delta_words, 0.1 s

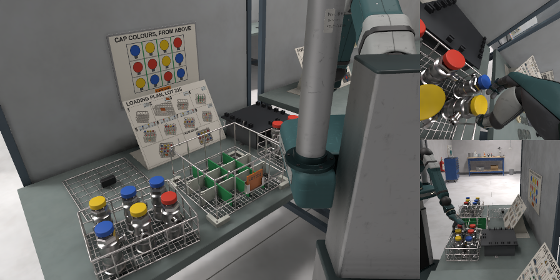R 445 519 1196, 27 96 5, -20 0 98, 49, tips 15 15 124, 24 79 125, 6 80 125. Base. Camera 1443, -3 46 89, 100 6 0

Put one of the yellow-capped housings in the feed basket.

R down 13 cw 1 tipleft 1 close 7t500504500i500495500m500495500 B500500500
